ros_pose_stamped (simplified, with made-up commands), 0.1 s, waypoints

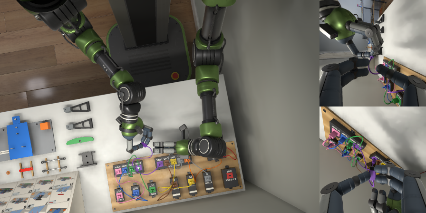R 501 -86 123, 64 24 -73, -63 70 -32, 7, tips 0 -13 128, 12 12 130, -12 11 130. L 515 -49 140, -16 -95 -25, 9 24 -97, 14, tips 0 16 130, 12 -15 130, -12 -15 130. Base. Camera 461 -22 1401, -7 2 -100, 18 98 0
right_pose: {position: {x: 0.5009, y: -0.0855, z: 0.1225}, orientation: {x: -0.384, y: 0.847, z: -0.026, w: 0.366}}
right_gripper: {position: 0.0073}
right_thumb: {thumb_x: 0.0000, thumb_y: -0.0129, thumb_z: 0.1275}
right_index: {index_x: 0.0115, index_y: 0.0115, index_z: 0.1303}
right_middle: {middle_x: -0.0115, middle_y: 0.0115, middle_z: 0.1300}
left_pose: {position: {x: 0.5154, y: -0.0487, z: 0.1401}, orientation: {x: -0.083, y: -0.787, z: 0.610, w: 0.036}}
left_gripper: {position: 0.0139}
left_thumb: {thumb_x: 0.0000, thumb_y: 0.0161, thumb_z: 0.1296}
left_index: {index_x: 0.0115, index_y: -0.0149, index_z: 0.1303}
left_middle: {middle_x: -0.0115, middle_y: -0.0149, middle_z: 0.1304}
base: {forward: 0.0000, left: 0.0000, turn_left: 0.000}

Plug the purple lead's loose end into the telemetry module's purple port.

right_pose: {position: {x: 0.5015, y: -0.0851, z: 0.1223}, orientation: {x: -0.385, y: 0.847, z: -0.025, w: 0.366}}
right_gripper: {position: 0.0000}
right_thumb: {thumb_x: 0.0000, thumb_y: -0.0067, thumb_z: 0.1243}
right_index: {index_x: 0.0115, index_y: 0.0046, index_z: 0.1271}
right_middle: {middle_x: -0.0115, middle_y: 0.0053, middle_z: 0.1270}
left_pose: {position: {x: 0.5160, y: -0.0481, z: 0.1404}, orientation: {x: -0.086, y: -0.788, z: 0.608, w: 0.032}}
left_gripper: {position: 0.0143}
left_thumb: {thumb_x: 0.0000, thumb_y: 0.0163, thumb_z: 0.1297}
left_index: {index_x: 0.0115, index_y: -0.0151, index_z: 0.1305}
left_middle: {middle_x: -0.0115, middle_y: -0.0152, middle_z: 0.1305}
base: {forward: 0.0000, left: 0.0005, turn_left: 0.000}
